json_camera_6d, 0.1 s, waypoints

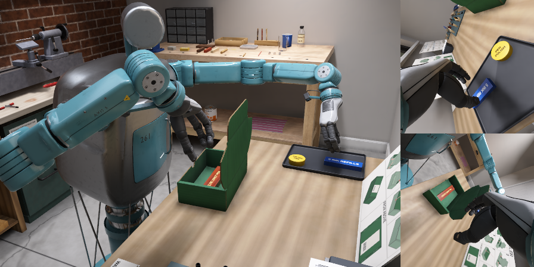R -2 31 785, 35 90 26, 36 -38 85, 62, tips 15 8 124, 21 85 125, 5 85 125. L 419 33 1107, 36 91 20, 46 -36 81, 50, tips 15 -14 124, 21 -79 126, 4 -79 125. Base. Camera 563, -4 -92 -40
{"right": {"position": [-0.002, 0.031, 0.785], "rotation": [-0.863, 0.207, 0.461, 0.362, -0.383, 0.850], "gripper": 0.062, "thumb": [0.015, 0.008, 0.124], "index": [0.021, 0.085, 0.125], "middle": [0.005, 0.085, 0.125]}, "left": {"position": [0.419, 0.033, 1.107], "rotation": [-0.812, 0.199, 0.548, 0.459, -0.363, 0.811], "gripper": 0.050, "thumb": [0.015, -0.014, 0.124], "index": [0.021, -0.079, 0.126], "middle": [0.004, -0.079, 0.125]}, "base": [0.000, 0.000, 0.000]}

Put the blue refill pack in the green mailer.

{"right": {"position": [-0.003, 0.030, 0.785], "rotation": [-0.867, 0.194, 0.460, 0.364, -0.385, 0.848], "gripper": 0.062, "thumb": [0.015, 0.008, 0.124], "index": [0.021, 0.086, 0.125], "middle": [0.005, 0.085, 0.125]}, "left": {"position": [0.419, 0.034, 1.106], "rotation": [-0.809, 0.206, 0.550, 0.456, -0.368, 0.810], "gripper": 0.050, "thumb": [0.015, -0.014, 0.124], "index": [0.021, -0.079, 0.126], "middle": [0.004, -0.080, 0.125]}, "base": [0.000, 0.000, 0.000]}
